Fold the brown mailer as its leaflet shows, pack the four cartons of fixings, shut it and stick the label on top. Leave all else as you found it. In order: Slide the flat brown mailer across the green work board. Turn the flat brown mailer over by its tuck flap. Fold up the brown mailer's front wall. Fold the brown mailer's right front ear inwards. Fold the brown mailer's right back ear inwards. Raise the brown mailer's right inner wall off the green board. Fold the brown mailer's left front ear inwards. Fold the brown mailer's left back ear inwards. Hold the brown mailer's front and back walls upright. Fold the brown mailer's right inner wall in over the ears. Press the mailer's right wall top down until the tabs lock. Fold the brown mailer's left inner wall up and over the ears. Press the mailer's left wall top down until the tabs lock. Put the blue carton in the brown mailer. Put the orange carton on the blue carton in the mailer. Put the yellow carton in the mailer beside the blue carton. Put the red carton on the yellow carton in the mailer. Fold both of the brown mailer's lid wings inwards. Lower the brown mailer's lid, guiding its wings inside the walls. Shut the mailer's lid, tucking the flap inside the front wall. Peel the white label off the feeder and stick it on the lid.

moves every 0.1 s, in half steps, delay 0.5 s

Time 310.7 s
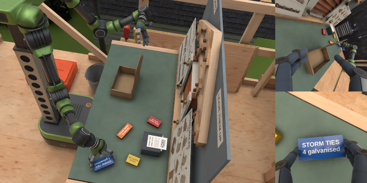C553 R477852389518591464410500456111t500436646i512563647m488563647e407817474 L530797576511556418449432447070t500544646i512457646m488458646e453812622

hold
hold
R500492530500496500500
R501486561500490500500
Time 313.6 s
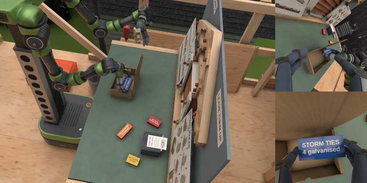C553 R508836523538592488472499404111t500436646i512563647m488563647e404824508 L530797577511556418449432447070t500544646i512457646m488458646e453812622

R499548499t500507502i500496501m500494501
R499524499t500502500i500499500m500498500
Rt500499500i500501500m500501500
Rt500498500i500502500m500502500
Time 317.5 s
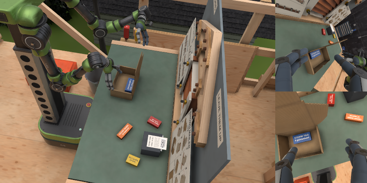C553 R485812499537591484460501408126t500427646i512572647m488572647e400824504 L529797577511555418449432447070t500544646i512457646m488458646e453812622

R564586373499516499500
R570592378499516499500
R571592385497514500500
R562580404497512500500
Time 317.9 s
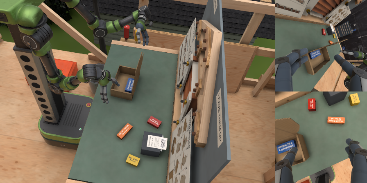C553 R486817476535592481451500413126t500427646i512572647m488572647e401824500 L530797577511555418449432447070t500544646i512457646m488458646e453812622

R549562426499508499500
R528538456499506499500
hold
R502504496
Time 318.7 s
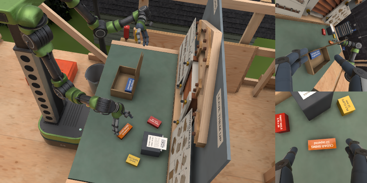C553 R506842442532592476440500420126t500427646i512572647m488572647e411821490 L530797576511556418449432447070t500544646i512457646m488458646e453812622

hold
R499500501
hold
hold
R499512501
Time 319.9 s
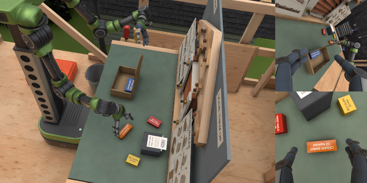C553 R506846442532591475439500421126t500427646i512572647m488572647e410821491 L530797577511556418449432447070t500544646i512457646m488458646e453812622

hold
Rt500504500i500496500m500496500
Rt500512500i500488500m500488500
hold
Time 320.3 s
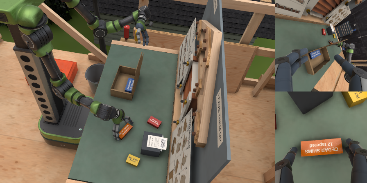C553 R506857442532591475439500421126t500427646i512572647m488572647e408822492 L530797577511556418449432447070t500544646i512457646m488458646e453812622

Rt500511500i500489500m500488500
Rt500502500i500499500m500497500
Rt500504501i500496501m500497501
Rt500508502i500494502m500495502
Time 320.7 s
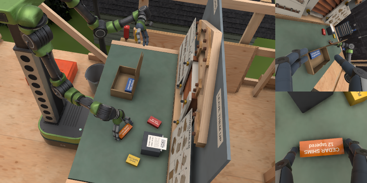C553 R506858442532591475439500421114t500434646i512565647m488567647e408822492 L530797577511556418449432447070t500544646i512457646m488458646e453812622

hold
Rt500509501i500491501m500492501
hold
hold
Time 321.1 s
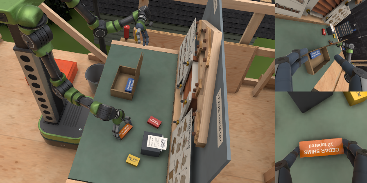C553 R506858442532591475439499421107t500438646i512562647m488562646e408822492 L530797577511556418449432447070t500544646i512457646m488458646e453812622

hold
R499498501
R499492501
R499480501
R499460499
R499440499
R497424500
R499420501
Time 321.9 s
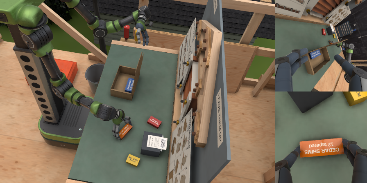C553 R506857442532591475439500421105t500439646i512561647m488561646e408822492 L530797577511556418449432447070t500544646i512457646m488458646e453812622

R499440501
hold
hold
hold
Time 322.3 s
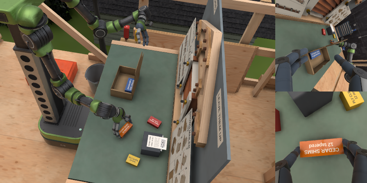C553 R506847442532591475439500421105t500439646i512561647m488561646e410821491 L530797577511556418449432447070t500544646i512457646m488458646e453812622

hold
R490490528500498500500
R483482559500494500500
R472470603500486500500
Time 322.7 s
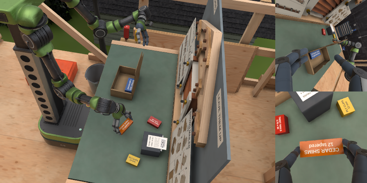C553 R506841442532591475439500421105t500439646i512561647m488561646e412821490 L530797577511556418449432447070t500544646i512457646m488458646e453812622

R467462634500482500500
R467462658500480500500
R472464667500478500500
R481472670500476500500
R492480671503476500500
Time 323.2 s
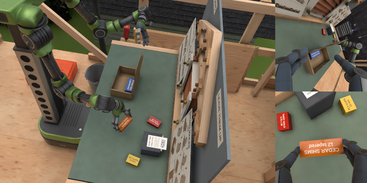C553 R504839451533591476442500419105t500439646i512561647m488561646e408822493 L530797576511556418449432447070t500544646i512457646m488458646e453812622

R505490670503476500500
R519500671503476500500
R532512667501476499500
R542522661501476499500
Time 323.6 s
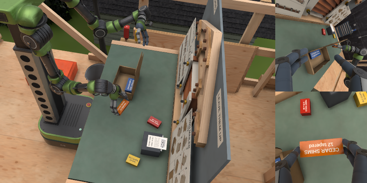C553 R499833479536591480453499412105t500439646i512561647m488561646e401824502 L529797577511555418449432447070t500544646i512457646m488458646e453812622

R543538641501478499500
R539556615503482500500
R528574579503488500500
R517582546501492499500
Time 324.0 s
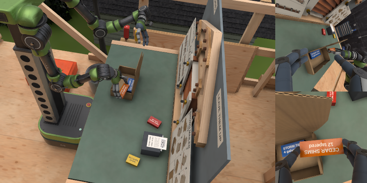C553 R503833512538591486467499406105t500439646i512561647m488561646e400824506 L530797577511556418449432447070t500544646i512457646m488458646e453812622

R507570520
R501548507t500506501i500494501m500495501
R499524501t500502500i500498500m500498500
R499510499500500500500t500499500i500501500m500501500
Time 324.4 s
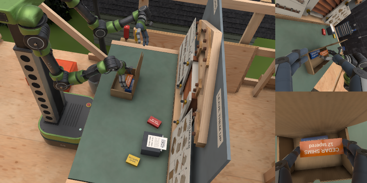C553 R509841530539592490476500403105t500439646i512561647m488561646e404824509 L530797577511555418449432447070t500544646i512457646m488458646e453812622

Rt500498500i500502500m500502500
R499498499t500497500i500503500m500504500
Rt500496500i500504500m500504500
Rt500492500i500506500m500507500
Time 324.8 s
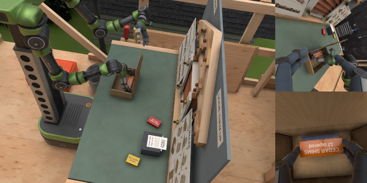C553 R510851533540591491478500402106t500438645i512562647m488562646e402824509 L530797577511555418449432447070t500544646i512457646m488458646e453812622

Ri500505500m500505500
Rt500496500
hold
hold
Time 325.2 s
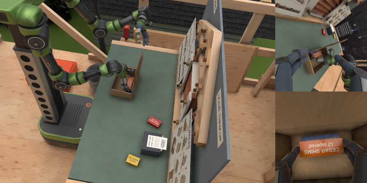C553 R510851533540591491478500402113t500435645i512565646m488565646e402824509 L530797577511555418449432447070t500544646i512457646m488458646e453812622

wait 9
R499468499
R496438496500502500500t500505500i500495500m500494500
R486404478501510501500t500512500i500487500m500487500
R471388456501520504500t500512500m500487500
R456388427501532507500t500512500i500488500m500487500
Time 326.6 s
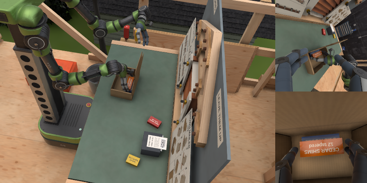C553 R510851533540591491478500402124t500429645i512570646m488570646e402824509 L530797577511555418449432447070t500544646i512457646m488458646e453812622

R443398403502544509500t500502500i500498500m500497500
R434412382502552509500t500506501i500495501m500494501
R432422370502558509500t500501500i500499500m500499500
R437432361502562509500t500505500i500496500m500496500
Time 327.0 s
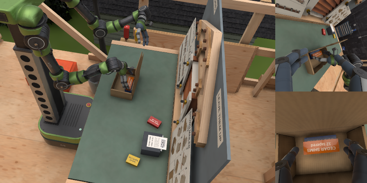C553 R509840531539592490475500403108t500436646i512562647m488562646e405824509 L530797577511555418449432447070t500544646i512457646m488458646e453812622

R444442351504564510500t500501500i500498500m500499500
R457454345502564509500t500502500m500498500
R469466340502564509500t500506500i500495500m500495500
R485482336503564506500t500501500i500499500m500499500
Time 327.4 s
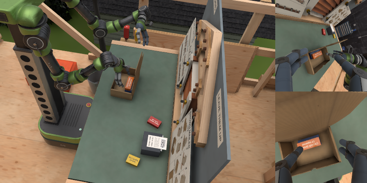C553 R498821511530594481447500415092t500445646i512554647m488553647e405824507 L530797577511555418449432447070t500544646i512457646m488458646e453812622

R498498333501564504500m500501500
R515514334500562503500i500502500
R529528334500558503500
R541540339501554501500
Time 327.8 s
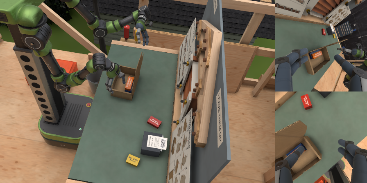C553 R491813488519595475423499437088t500447646i512552647m488552647e410823502 L530797577511555418449432447070t500544646i512457646m488458646e453812622

R550550343500550500500
R558558349499548499500
R563564355497546497500
R567568359497544497500
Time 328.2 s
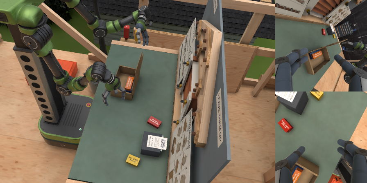C553 R491813460506596473405497470086t500448646i512551647m488551647e416820493 L530797577511555418449432447070t500544646i512457646m488458646e453812622

R570572362497540497500
R574576364497538497500
R572576371496536496500
R563564390496532496500
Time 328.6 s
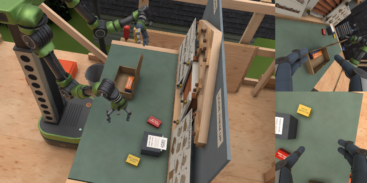C553 R501823430496596474400497503087t500448646i512552647m488552647e424815484 L530797577511556418449432447070t500544646i512457646m488458646e453812622

R548550416496524496500
R528530451
hold
hold
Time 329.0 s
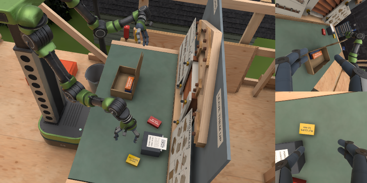C553 R512834409491596475403497524087t500448646i512552647m488552647e434806473 L530797577511556418449432447070t500544646i512457646m488458646e453812622

hold
hold
hold
hold
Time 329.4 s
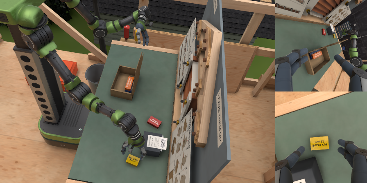C553 R520843395489596475407499537087t500448646i512552647m488552647e440798467 L530797576511556418449432447070t500544646i512457646m488458646e453812622

R500498503
R500498503
hold
hold
R499512501
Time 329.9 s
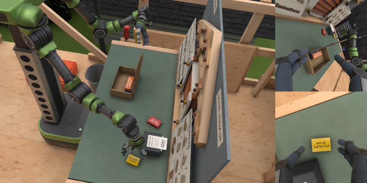C553 R520843395490596474407500537087t500448646i512552647m488552647e440798467 L530797576511556418449432447070t500544646i512457646m488458646e453812622

R499530501
R498560504
R498580504500502500500
R498572504
R497546503
R499518501
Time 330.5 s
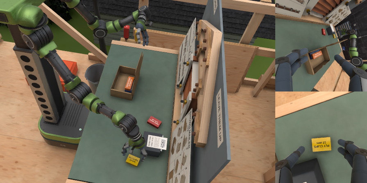C553 R521844395490596474407500537087t500448646i512552647m488552647e440798467 L530797576511556418449432447070t500544646i512457646m488458646e453812622

hold
hold
Rt500503500i500496500m500495501
Rt500511500i500489500m500487501
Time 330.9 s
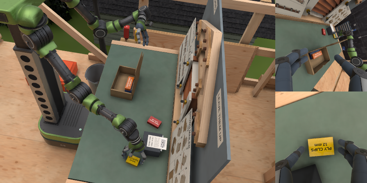C553 R521856395489596475407500538087t500448646i512552647m488552647e441798468 L530797576511556418449432447070t500544646i512457646m488458646e453812622

Ri500489500
Rt500511500i500488500m500488500
Rt500504500i500495500m500490500
Rt500499500i500500499m500495500
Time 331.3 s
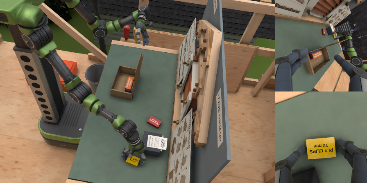C553 R521858395489596474407500538087t500448646i512552647m488552646e441798467 L529797577511556418449432447070t500544646i512457646m488458646e453812622

Ri500501500m500495500
hold
hold
Rm500495500
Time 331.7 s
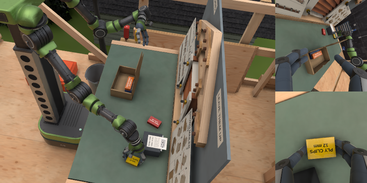C553 R521857395489596475407499538068t500458646i512542647m488544647e441798467 L529797577511555418448432447070t500544646i512457646m488458646e453812622

hold
hold
Rm500499500
Rt500504499i500497500m500496500
Rt500508499i500494500m500494500
Rt500509499i500493500m500492500
Ri500493499
Rt500508499i500491499m500490499
Rt500508499
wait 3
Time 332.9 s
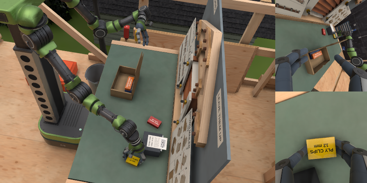C553 R521858395489596475407499538065t500459645i512541647m488542646e441798467 L529797577511556418449432447070t500544646i512457646m488458646e453812622

hold
R499492501
R499482501
R499460501
R499438501
R497420503
R497416503
R497438503
hold
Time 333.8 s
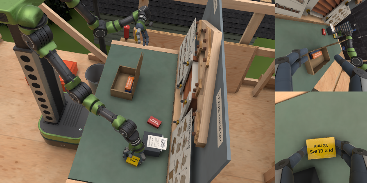C553 R521856395489596475407500538065t500459645i512541647m488541646e440799468 L530797576511556418449432447070t500544646i512457646m488458646e453812622

hold
hold
hold
hold
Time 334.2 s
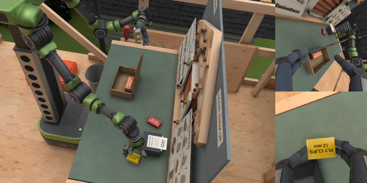C553 R521843395490596474407500538065t500459645i512541647m488541646e441798468 L529797577511556418448432447070t500544646i512457646m488458646e453812622

hold
hold
R496496501
hold
hold
R499496501
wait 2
R480490523501490501500
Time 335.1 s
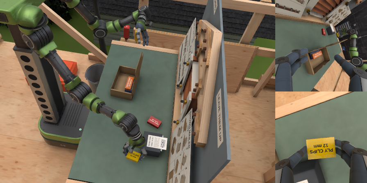C553 R520842395489596474407500538065t500459645i512541647m488541646e441798468 L530797576511556418449432447070t500544646i512457646m488458646e453812622

R461480546501480501500
R435470580504466502500
R418462606505454503500
R408460625507446505500
R411460634507444505500
R419464640504442504500
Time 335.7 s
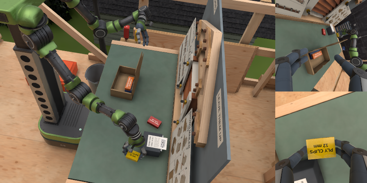C553 R517840400491596474405499531065t500459645i512541647m488541646e438801469 L530797576511556418449432447070t500544646i512457646m488458646e453812622

R427470646504440504500
R438476652504440504500
R448480654505440503500
R460486659504442502500
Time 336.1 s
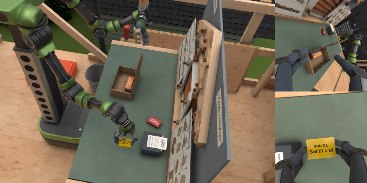C553 R504834418496597475400497504065t500459645i512541647m488541646e424813480 L529797577511556418448432447070t500544646i512457646m488458646e453812622

R470492661503442500500
R480500663503444500500
R490504665503444500500
R500508664503446500500
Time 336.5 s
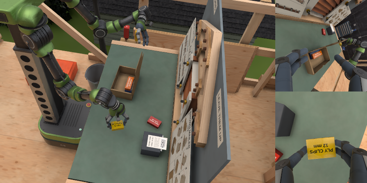C553 R493829443503597476405496469065t500459645i512541647m488541646e413820491 L530797577511556418449432447070t500544646i512457646m488458646e453812622

R505510665503448497500
R511514662503448497500
R514516662502448496500
R519518663502450496500
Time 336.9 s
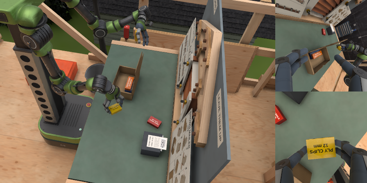C553 R490829475512597480423496436065t500459645i512541647m488541646e404824500 L530797577511556418449432447070t500544646i512457646m488458646e453812622

R521522661503452495500
R522528650503454495500
R521540634503458495500
R516558604502466496500
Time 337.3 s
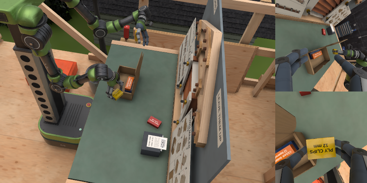C553 R492831503519597484446497416065t500459645i512541647m488541646e400824505 L530797577511556418449432447070t500544646i512457646m488458646e453812622

R511576576503476497500
R506590543
R502592520
R497574505501498499500
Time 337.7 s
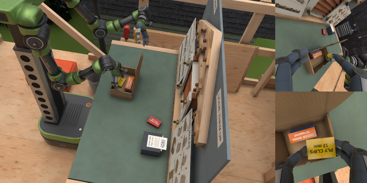C553 R496837528525596491470499405065t500459645i512541647m488541646e401824508 L530797577511556418449432447070t500544646i512457646m488458646e453812622

R497548500t500507500i500494500m500494500
R499524499t500502500i500498500m500498500
Rt500499500i500501500m500501500
Rt500498500i500502500m500502500
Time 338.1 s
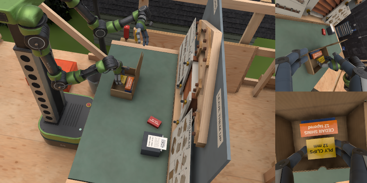C553 R498850536526596493478499403065t500459645i512541647m488541646e398825509 L530797577511555418449432447070t500544646i512457646m488458646e453812622

Rt500497500i500504500m500504500
Rt500496500i500505500m500505500
Rt500492500i500507500m500509500
Rt500494500
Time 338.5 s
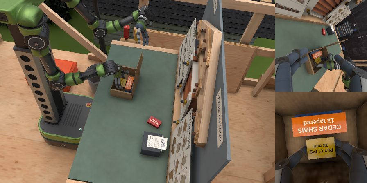C553 R498857536527596494478500402067t500457645i512541647m488542646e396825508 L530797577511555418449432447070t500544646i512457646m488458646e453812622

Rm500504500
hold
hold
hold
hold
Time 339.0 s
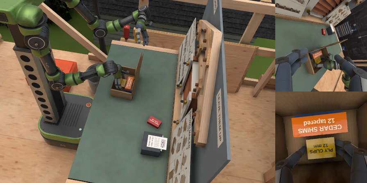C553 R498857536527596494478500402081t500450645i512548647m488549646e396825508 L530797577511555418449432447070t500544646i512457646m488458646e453812622

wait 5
R497500497
hold
hold
hold
R499472499m500499500
R499440499t500496500i500504500m500503501
R496404493496496496500t500493500i500508500m500507500
R492386483492492491500t500493500i500507500
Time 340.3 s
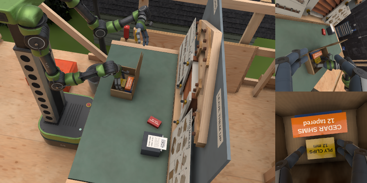C553 R498857535527596494478500402083t500449645i512549647m488550646e396825508 L530797577511555418449432447070t500544646i512457646m488458646e453812622

R488388463484482479500
R482404444475470469500
R476428422463458458500
R474444408453450451500
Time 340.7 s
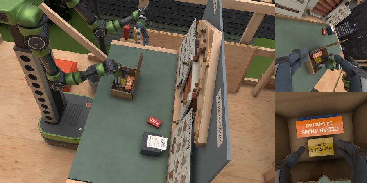C553 R498846535528596493479499402092t500445645i512554647m488554647e398825509 L530797577511555418449432447070t500544646i512457646m488458646e453812622

R473456401448446448500
R476462401446444449500
R480466403443442452500
R485470406442442456500
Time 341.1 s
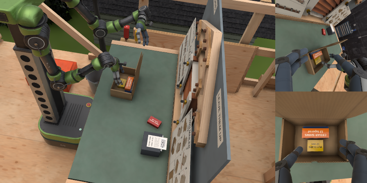C553 R495830524548586485497485401097t500442645i512556647m488557646e396825508 L530797577511555418449432447070t500544646i512457646m488458646e453812622

R489474410441442459500
R493476415441442461500
R497480419440442466500
R503482422438442467500
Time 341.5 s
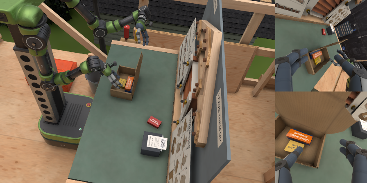C553 R493823509574565483517457411098t500442645i512557647m488557646e381825507 L529797577511555418448432447070t500544646i512457646m488458646e453812622

R508486425435440470500
R515490427434440471500
R521494430432438475500
R526498433432436478500
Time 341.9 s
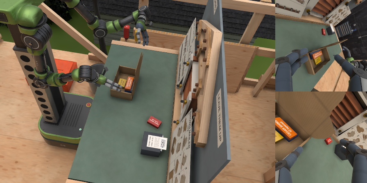C553 R492819494591540494529425441098t500442645i512557647m488557646e374824512 L530797577511555418449432447070t500544646i512457646m488458646e453812622

R532500439430436482500
R538504444430436485500
R547508450428436489500
R551512455428436492500
